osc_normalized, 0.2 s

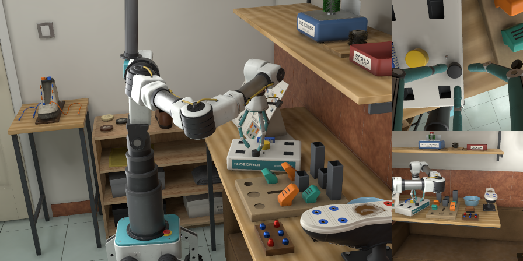R 468 -277 109, -2 -1 -100, -73 -69 3, 45, tips 0 -29 199, 25 14 199, -25 14 200. Base. Camera 203 -1986 888, 2 92 -38, 100 -5 -5

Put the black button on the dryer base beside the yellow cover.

[-0.002, 0.010, -0.021, 0.012, -0.008, 0.000, 0.49, 0.000, 0.000, 0.000, 0.000, 0.000, 0.000, 0.000, 0.000, 0.000, 0.000, 0.000, 0.000]
